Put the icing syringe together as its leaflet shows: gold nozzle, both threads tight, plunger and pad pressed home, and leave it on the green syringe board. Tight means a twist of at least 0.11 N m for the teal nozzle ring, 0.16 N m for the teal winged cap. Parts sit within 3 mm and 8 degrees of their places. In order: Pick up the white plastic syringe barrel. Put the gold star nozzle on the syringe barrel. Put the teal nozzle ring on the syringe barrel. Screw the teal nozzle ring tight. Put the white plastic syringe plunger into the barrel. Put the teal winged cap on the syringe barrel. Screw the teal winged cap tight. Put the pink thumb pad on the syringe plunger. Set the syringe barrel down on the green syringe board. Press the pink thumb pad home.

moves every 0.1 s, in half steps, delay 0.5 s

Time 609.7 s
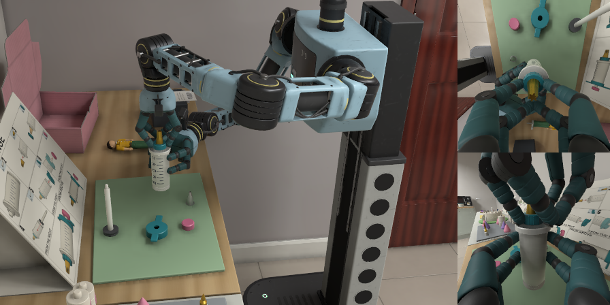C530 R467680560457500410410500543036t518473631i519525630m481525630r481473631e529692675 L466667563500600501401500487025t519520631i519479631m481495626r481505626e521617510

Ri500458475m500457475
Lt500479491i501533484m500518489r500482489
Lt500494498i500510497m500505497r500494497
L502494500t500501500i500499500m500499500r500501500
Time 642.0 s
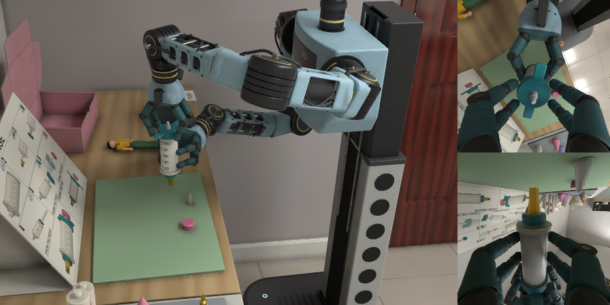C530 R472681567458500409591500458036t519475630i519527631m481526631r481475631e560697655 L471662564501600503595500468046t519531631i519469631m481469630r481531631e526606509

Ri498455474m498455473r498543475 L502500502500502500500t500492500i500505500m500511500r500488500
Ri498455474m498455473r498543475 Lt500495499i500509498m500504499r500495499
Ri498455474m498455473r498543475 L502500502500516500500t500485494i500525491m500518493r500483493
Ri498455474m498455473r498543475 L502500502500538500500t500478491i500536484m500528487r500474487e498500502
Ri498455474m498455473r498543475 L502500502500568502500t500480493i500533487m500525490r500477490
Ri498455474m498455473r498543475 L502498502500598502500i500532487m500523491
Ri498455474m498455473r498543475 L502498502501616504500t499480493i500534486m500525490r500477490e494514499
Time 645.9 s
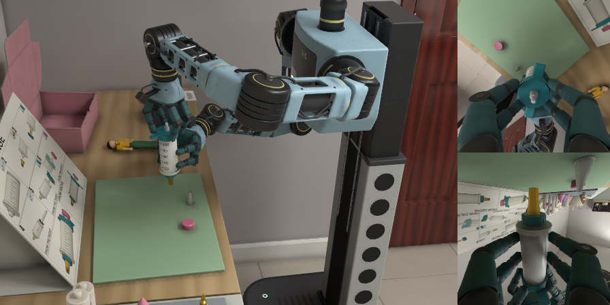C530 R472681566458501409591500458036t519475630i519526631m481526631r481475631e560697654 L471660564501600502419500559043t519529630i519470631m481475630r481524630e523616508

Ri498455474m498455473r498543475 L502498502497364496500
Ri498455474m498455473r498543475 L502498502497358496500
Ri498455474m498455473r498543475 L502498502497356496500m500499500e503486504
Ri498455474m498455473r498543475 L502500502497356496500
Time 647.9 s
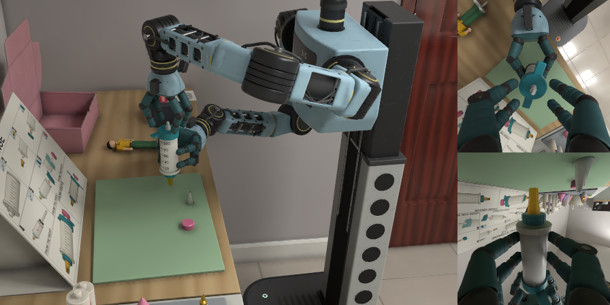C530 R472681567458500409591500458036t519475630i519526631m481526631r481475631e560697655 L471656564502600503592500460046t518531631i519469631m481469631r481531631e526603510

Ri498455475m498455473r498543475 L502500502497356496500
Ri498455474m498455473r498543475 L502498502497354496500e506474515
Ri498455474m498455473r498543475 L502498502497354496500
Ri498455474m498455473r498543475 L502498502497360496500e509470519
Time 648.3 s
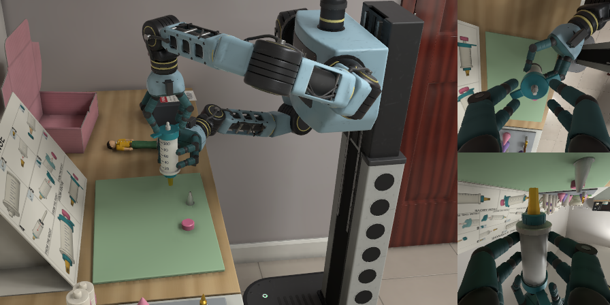C530 R472681567458500409591500458036t519475630i519526631m481526631r481475631e560697655 L471656564502600503591497541046t518531631i519469631m481469631r481531631e527599511

Ri498455475m498455473r498543475 L502498502498388498500
Ri498455475m498455473r498543475 L502498502498422498500
Ri498455475m498455473r498543475 L502500502498458500500
Ri498455474m498455473r498543475 L502506502
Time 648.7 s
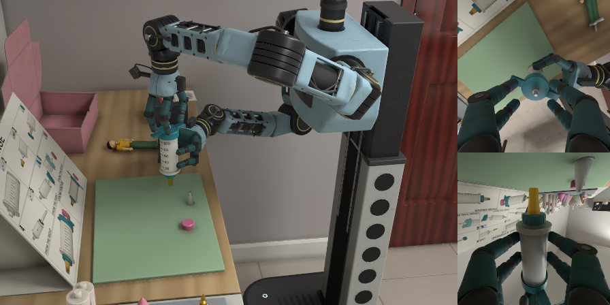C530 R472681567458500409591500458036t519475630i519526631m481526631r481475631e560697655 L471656564501600503531497595046t518531631i519469631m481469631r481531631e529595513

Ri498455474m498455473r498543475 L502518502
Ri498455475m498455473r498543475 L502528502
Ri498455475m498455473r498543475 L502530502
Ri498455475m498455473r498543475 L502526502500500500500
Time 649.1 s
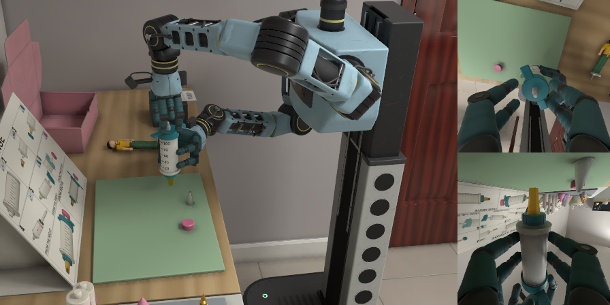C530 R472681567458500409591500458036t519475630i519526631m481526631r481475631e560697655 L471656564501600502460498592046t518531631i519469631m481469631r481531631e530591516

Ri498455475m498455473r498543475
Rt501528489i498455474m498455473r497543475
Ri498455475m498455473r497543475 L502502502
Ri498455475m498455473r497543475
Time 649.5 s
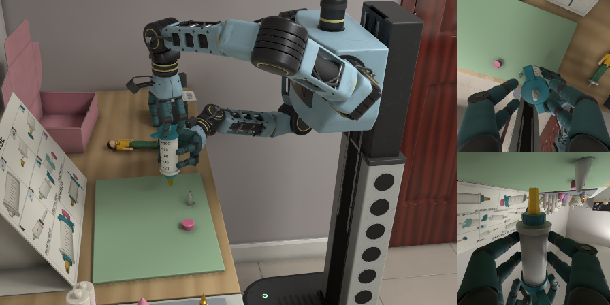C530 R472681567458500409591500458036t519475630i519526631m481526631r481475631e560697655 L471659564501600502456498590046t518531631i519469631m481469631r481531631e530591516

Ri498455474m498455473r498543475
Ri498455474m498455473r498543475 Lr500500501
Ri498455474m498455473r498543475 Lt500488499i500512499m500512500
Ri498455474m498455473r498543475 Lt500488500i500512500
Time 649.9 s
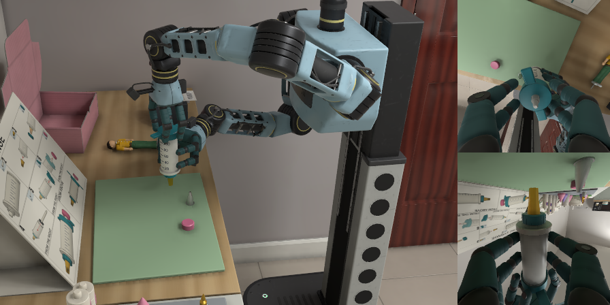C530 R472681567458500409591500458036t519475630i519526631m481526631r481475631e560697655 L471662564501600502456498590046t518531631i519469631m481469631r481531631e529593515

Ri498455474m498455473r498543475 Lt500488500i500512500m500512500
Ri498455475m498455473r498543475 L502498502500502500500t500494498i500508497m500509497r500487497
Ri498455474m498455473r498543475 L502498502500516500500t500486494i500517493m500520492r500476493
Ri498455474m498455473r498543475 L502500502500540502500t500480491i500526487m500529486r500468488
Ri498455474m498455473r498543475 L502500500500570502500t500482493i500524489m500528488r500472490e497510494
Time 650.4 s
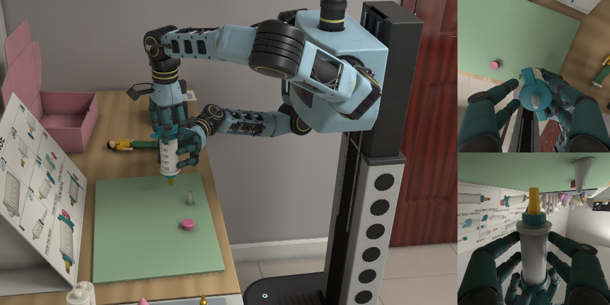C530 R472681567458500409591500458036t520475630i519527631m481526631r481475631e560697655 L471662564501600502456498590042t518529631i519471631m481471631r481532631e529593515

Ri498455475m498455473r498543475 L502498500501598504500
Ri498455475m498455473r498543475 L502498500503616504500t499481493i500526488m500531486r500469488
Ri498455475m498455473r498543475 L504498501503626504500t499478491i500530485m500534483r500465485e494524487
Ri498455475m498455473r498543475 L502498500503630504500t499476489i500533482m500537480r500462482
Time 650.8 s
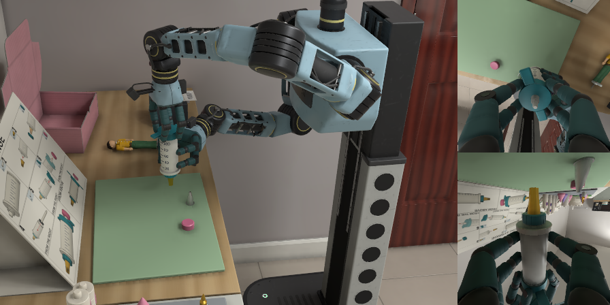C530 R472681567458500409591500458036t520475630i519526631m481526631r481475631e560697655 L471662564501600502460498592029t519524631i519479631m481476631r481528631e529593515

Ri498455475m498455473r498543475 L504498499501632504500
Ri498455474m498455473r498543475 L502498500501632504500e492524489
Ri498455475m498455473r498543475 L504498499501632504500m500538479
Ri498455475m498455473r498543475 L504500499502632502500e493520493
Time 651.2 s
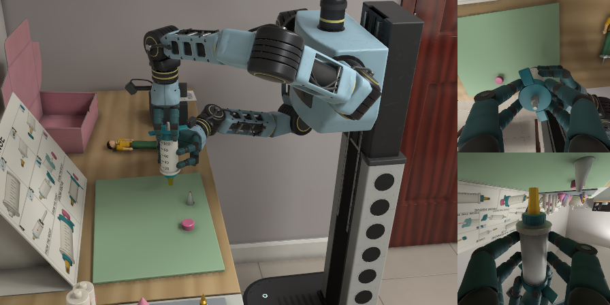C530 R472681566458500409591501458036t520475630i519526631m481526631r481475631e560697655 L471662564501600503505497600027t520523630i519480630m481477631r481527631e528595514

Ri498455475m498455473r498543475 L504498499502632502500m500537480
Ri498455475m498455473r498543475 L502498500502632502500
Ri498455475m498455473r498543475 L502498500501632504500e493518497
Ri498455475m498455473r498543475 L502498500501632504500
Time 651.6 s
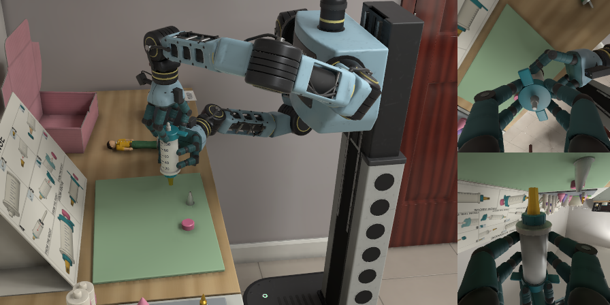C530 R472681566458500409591501458036t520475630i519526631m481526631r481475631e560697655 L471662564501600503572497570026t520522630i519480630m481477631r481527630e527600511

Ri498455475m498455473r498543475 L504498499501632504500
Ri498455475m498455473r498543475 L504498499500632502500e494516499
Rt499527490i498455475m498455473r498543475 L502498498500632502500
Ri498455475m498455473r498543475 L502498498500632502500
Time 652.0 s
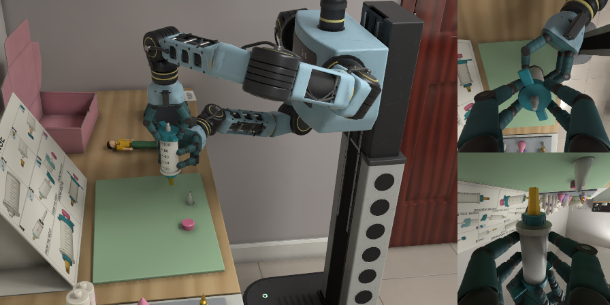C530 R472681566458501409591501458036t520475630i519527631m481526631r481475631e560697655 L471662564501600504600499501026t520522629i519480630m481477631r481527630e526603510

Ri498455475m498455473r498543475 L502498498500632502500e492516501
Ri498455474m498455473r498543474 L502500498500626502500
Ri498455475m498455473r498543475 L502498498498616502500
Ri498455474m498455473r498543474 L502498500498602502500e494508503
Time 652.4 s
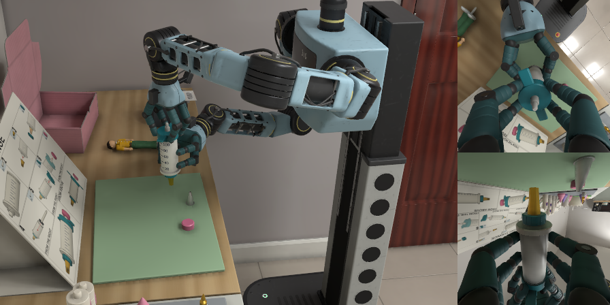C530 R472681566458501409591500458036t520475630i519527631m481526631r481475631e560697654 L471663564501600504573502432026t520522629i519480630m481476631r481526630e526606509

Ri498455474m498455473r498543474 L500498500498586502500t498478491i501533482m501538480r501463483
Ri498455474m498455473r498543474 L500498500498572502500i501534482m501538479r501463483
Ri498455474m498455473r498543474 L500498500498562502500i501533482m501538479r501463483
Ri498455474m498455473r498544474 L500498498498550502500i501533482m501538479r501463483
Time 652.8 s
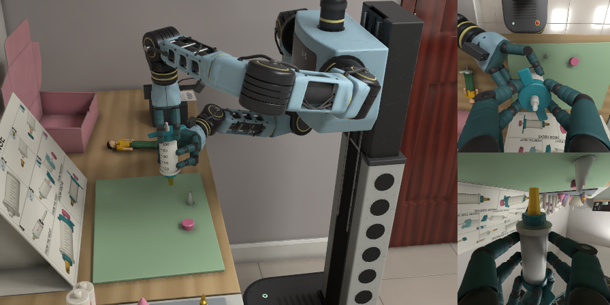C530 R472681566458501409591500458036t519475630i519527631m481526631r481475631e560697654 L471663564502600504507504400026t520522629i519480630m481476631r481526630e525609509

Ri498455474m498455473r498544474 L500498498498540502500i501533482m501538479r501463483
Ri498455474m498455473r498544474 L502498498498528502500i501533482m501538479r501463483
Ri498455474m498455473r498544474 L502498500i501533482m501538479r501463483
Ri498455474m498455473r498544474 L500498500498508500500i501533482m501538479r501463483
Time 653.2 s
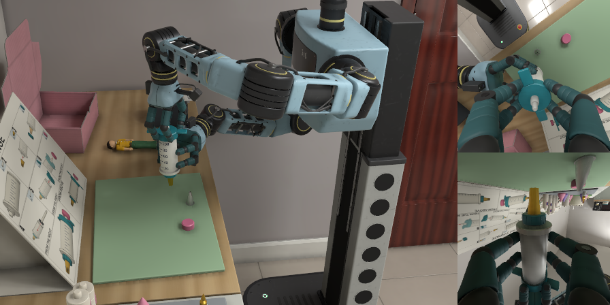C530 R472681566457500409591500457036t519475630i519526631m481526631r481474631e560696654 L471663564503600503455504411026t519522630i519480630m481476631r481526630e524611509

Ri498455475m498455473r498543475 L500498500i501533482m501538479r501463483
Ri498455474m498455473r498544474 Li501533482m501538479r501463483
Ri498455474m498455473r498544474 Li501533482m501538479r501463483
Ri498455474m498455473r498544474 L502498502500500500500i501533482m501538479r502463483
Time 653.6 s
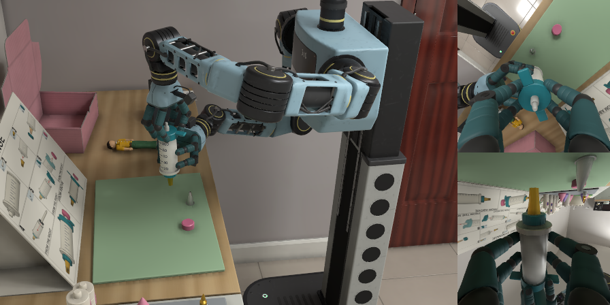C530 R472681566457500410590500457036t519475630i519526631m481526631r481475631e560696654 L471663564502600503434504425026t519522630i519480630m481476631r481526630e524612508

Ri498455474m498455473r498544474 Li502533482m501538479r502463483
Ri498455474m498455473r498544474 Li502533482m502538479r502463483
Ri498455474m498455473r498544474 Li502533482m502538479r502463483
Ri498455474m498455473r498544474 L502498502500500500500i502533482m502538479r502463483
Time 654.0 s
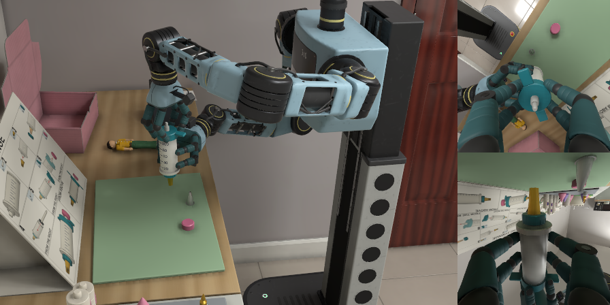C530 R472681566457500410590500457036t519475630i519526631m481526631r481475631e560696654 L471663564503600503432504427026t519522630i519480630m481476631r481527630e524612509

Ri498455474m498455473r498544474 Li502533482m502538479r502463483
Ri498455474m498455473r498544474 Li502533482m502538479r502463483
Ri498455474m498455473r498544474 Li502533482m502538479r502463483
Ri498455474m498455473r498544474 Lt499479492i502532483m502536480r502465484
Ri498455474m498455473r498544474 L500498500498502500500t499489497i501517494m501519493r501482495
Ri498455474m498455473r498544474 L500498498496504503500t500501500i500499500m500499500r500501500
Ri498455474m498455473r498544474 L500480498t500502500i500498500m500498500r500502500
Ri498455474m498455473r498544474 L500452498496502501500t500504500i500497500m500496500r500504500
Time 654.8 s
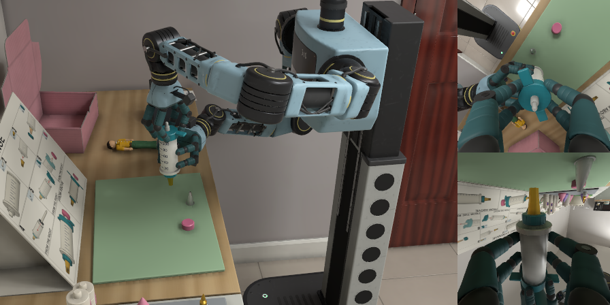C530 R472681566457500410590500457036t519475630i519526631m481526631r481475631e560696655 L471663564503600504432505427027t519522630i519480630m481476631r481527630e524612508

Ri498456474m498455473r498543474 L504430483t500504500i500498500m500497500r500504500
Ri498456474m498455473r498543474 L511422464498500500500r500502500
Rt501528489i498456474m498455473r498543474 L524448428t500503500i500495500m500498500
Ri498456474m498455473r498543474 L539490393498500502500t499503501m500498500e565504432
Rt500528489i498456474m498455473r498544474 L547540374496500503500i500496500
Ri498456474m498455473r498544474 L549578376i500497500
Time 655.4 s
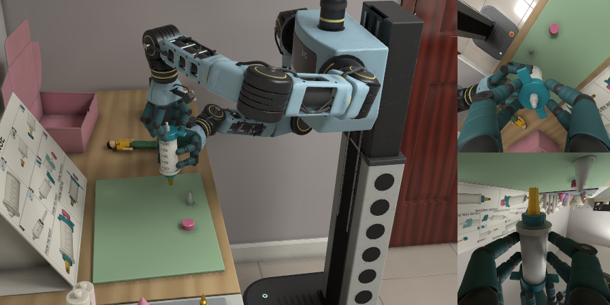C530 R472681566457500410590500457036t519474630i519526631m481526631r481475631e560696655 L471660564502600503431504427034t519525630i519475631m481472631r481529631e524611509

Ri498456474m498455473r498544474 L539612402496500501500t500501500
Ri498456474m498455473r498544474 L526636438496500501500
Ri498456474m498455473r498543474 L514654470e519552479
Ri498456474m498455473r498543474 L509660491496500501500e503548492
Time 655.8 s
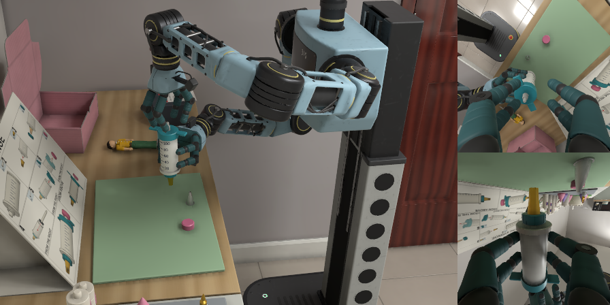C530 R472681567458500409591500458036t519474630i519526631m481526631r481474631e560696655 L474651554501600502431503427041t519529630i519472631m481470631r481531631e530609503

Ri498456474m498455473r498544474 L506646499e494542499
Ri498456474m498455473r498544474 L504620501498500502500
Ri498456474m498455473r498544474 L505580503
Ri498456474m498455473r498544474 L503542504
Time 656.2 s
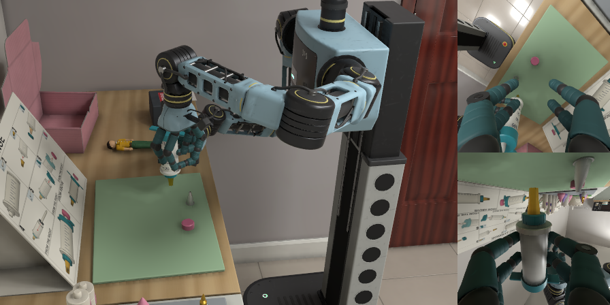C530 R472681566458500409591500458036t519474630i519526631m481526631r481475631e560696655 L480667536500600501431501427045t519531631i519469631m481470631r481531631e542617491

Ri498456475m498455473r498544474 L503516504
Ri498456475m498455473r498544474
Ri498456474m498455473r498544474
Ri498456474m498455473r498544474
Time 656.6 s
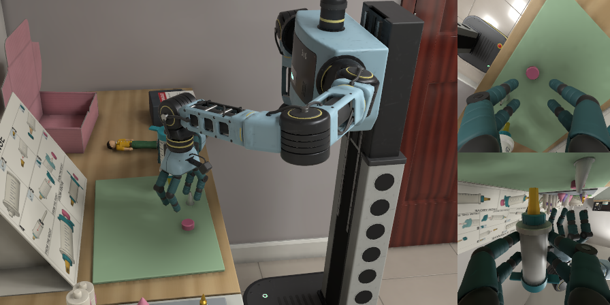C530 R472681567458500409591500458036t519474630i519526631m481526631r481475631e560697655 L481692534501600499431500427046t519531631i519469631m481469631r481531631e542625490

Ri498456475m498455473r498544474
Ri498456475m498455473r498544474
Ri498456475m498455473r498544474
Ri498456475m498455473r498544474
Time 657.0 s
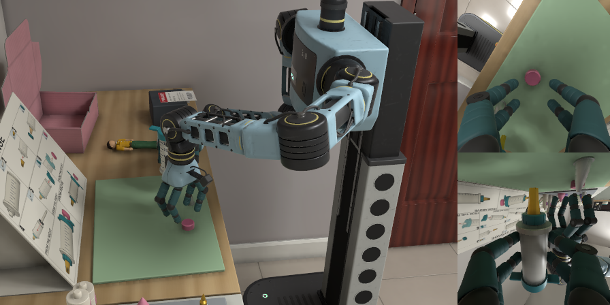C530 R472681567458500409591500458036t519474630i519526631m481526631r481475631e560697655 L481698534500600499431499427046t519531631i519469631m481469631r481531631e542627491

Ri498456475m498455473r498544474
Ri498456475m498455473r498544474
Ri498456475m498455473r498544474
Ri498456475m498455473r498544474
Ri498456475m498455473r498544474 Lt500499500i500501500m500501500
Ri498456475m498455473r498544474 L501502504t500497500i500504500m500504500r500496500
Ri498456475m498455473r498544474 L501510506t500488498i500518496m500518496r500482496
Ri498456475m498455473r498544474 L501522506502500500500t500496499i500506499m500506499r500494499
Ri498456475m498455473r498544474 L501534506t500487497i500519495m500519495r500481495
Ri498456475m498455473r498544474 L503536504t500503501i500494502m500494502r500506502
Ri498456475m498455473r498544474 L503530504
Ri498456475m498455473r498544474 L502518502t500507502m500489503
Ri498456475m498455473r498544474 L502510502i500493502
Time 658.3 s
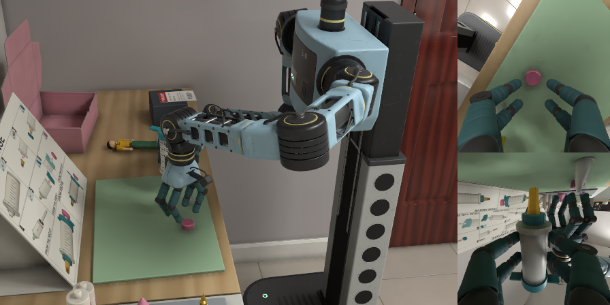C530 R472681567458500409591500458036t519474630i519526631m481526631r481475631e560697655 L481699535500600499431499427030t519524630i519478629m481478630r481523629e541627491

Ri498456475m498455473r498544474 Li500497500
Ri498456475m498455473r498544474 Li500499500
Ri498456475m498455473r498544474
Ri498456475m498455473r498544474
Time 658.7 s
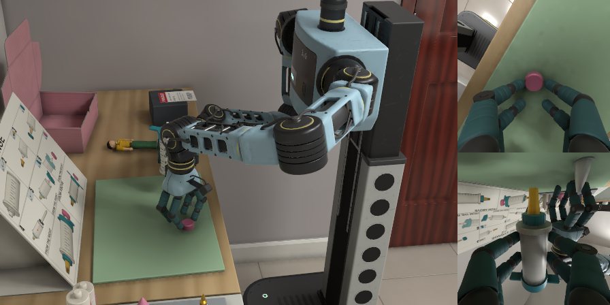C530 R472681566458500409591500458036t519474630i519526631m481526631r481475631e560697655 L481704535500600500431500427031t519525630i519477630m481477630r481523630e541629491

Ri498456475m498455473r498544474 Lt500493500i500507500m500507500r500493500
Ri498456475m498455473r498544474 Lt500488500i500512500m500512500r500488500
Ri498456475m498455473r498544474 L500498502500502500500t500488500i500512500m500512500r500488500
Ri498456475m498455473r498544474 Lt500499499i500503499m500503499r500498499
Ri498456475m498455473r498544474 L503494504t500494497i500513495m500509496r500492496
Ri498456475m498455473r498544474 L503470504t500487494i500523490m500517491r500484492
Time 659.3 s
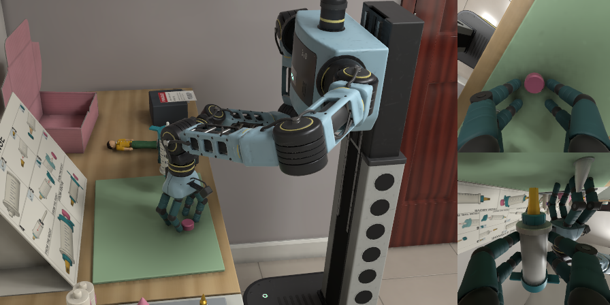C530 R472681567458500409591500458036t519474630i519526631m481526631r481475631e560697655 L481705535500600500431500427035t519525631i519474631m481475631r481525631e540630491

Ri498456475m498455473r498544474 L501438506t500484493i500525488m500520489r500480490
Ri498456475m498455473r498544474 L498402512500498500500t500482493i500527488m500516492r500484492
Ri498456475m498455473r498544474 L493376519m500511495r500489495e497452505
Ri498456475m498455473r498544474 L491356525r500489495
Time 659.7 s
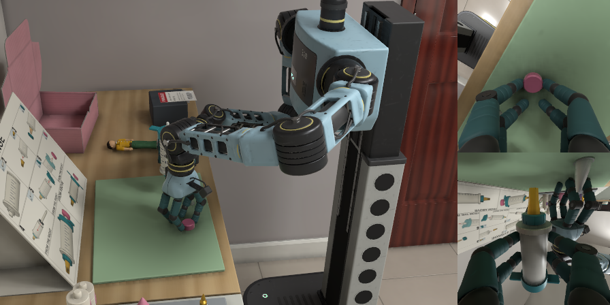C530 R472681567458500409591500458036t519474630i519526631m481526631r481475631e560697655 L481705535500600500431500428026t519520631i519479631m481485630r481516630e540630491

Ri498456475m498455473r498544474 L488346530
Ri498456475m498455473r498544474 L488342532502500498500
Ri498456475m498455473r498544474 L487342538
Ri498456475m498455473r498544474 L479352553e460440544
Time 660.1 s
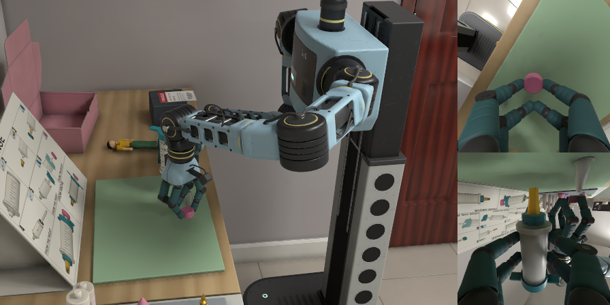C530 R472681566458500409591500458036t519474630i519526631m481526631r481475631e560697655 L480692536500600500431500427023t519519630i519480631m481495626r481506626e541625491

Ri498456475m498455473r498544474 L470372577e444440562
Ri498456475m498455473r498544474 L456410605502500498500e429450581
Ri498456475m498455473r498544474 L451450622e422468592
Ri498456475m498455473r498544474 L455484611e433482584
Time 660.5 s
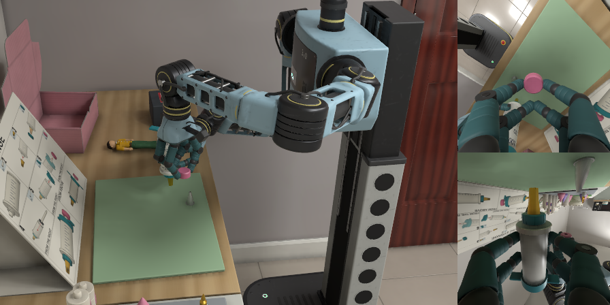C530 R472681567458500409591500458036t519474630i519526631m481526631r481475631e560697655 L478666541500600501431501427023t519519630i519480631m481495626r481506626e539617494

Ri498456475m498455473r498544474 L466504586
Ri498456475m498455473r498544474 L483508551
Ri498456475m498455473r498544474 L493504523
Ri498456475m498455473r498544474
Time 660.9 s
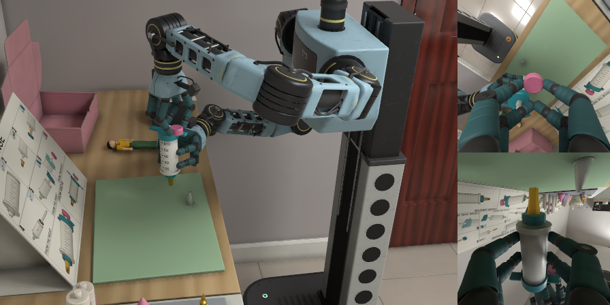C530 R472681566458500409591500458036t519474630i519526631m481526631r481475631e560697655 L473650553501600502431502427023t519519630i519480631m481495626r481506626e531609501

Ri498456475m498455473r498544474
Ri498456475m498455473r498544474
Ri498456475m498455473r498544474
Ri498456475m498455473r498544474
